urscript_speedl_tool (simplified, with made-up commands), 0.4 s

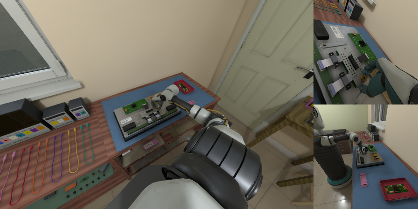R 3 622 569, 1 100 0, -85 0 53, 31, tips 15 24 124, 24 70 125, 7 70 125, -10 40 66, -21 39 59. Base. Head -46 46. Camera 713, 0 72 69, 100 0 0

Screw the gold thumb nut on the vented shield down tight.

speedl(in_tool([0.001, 0.003, 0.000, -0.01, 0.00, -1.31]), a=5)
rq_move(170)
set_thumb([0.000, -0.017, 0.005])
set_index([0.002, 0.005, 0.003])
set_middle([0.000, 0.007, 0.002])
set_ring([0.000, 0.000, 0.005])
set_little([-0.002, 0.000, 0.003])
set_base([0.000, 0.000, 0.000])
set_head([0.00, 0.00])
